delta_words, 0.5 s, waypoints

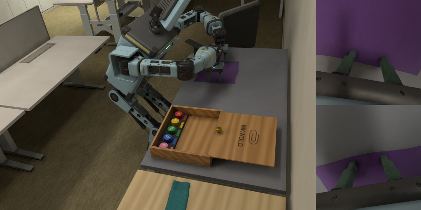R 238 1003 1641, 0 100 0, -95 0 30, 56. L 317 1004 1891, 1 100 1, -95 1 31, 56. Base. Camera 1017, -8 57 82, 99 13 0

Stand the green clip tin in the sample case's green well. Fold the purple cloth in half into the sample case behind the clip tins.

R right 1 down 4 tipaway 0 close 14 L down 5 tipaway 0 close 15 B500500500
